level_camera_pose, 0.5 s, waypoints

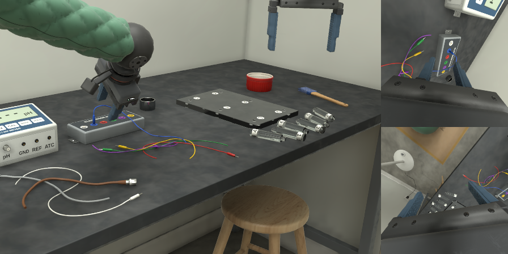R 228 173 993, 0 100 0, -100 0 -8, 110. L -173 342 1078, -32 77 56, -52 -63 57, 46. Camera 444, 1 34 94, 100 -4 0
R557543498500600500400500492110 L457586519468577556448437557046

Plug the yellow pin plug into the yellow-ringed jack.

L463587517452574546495445583045
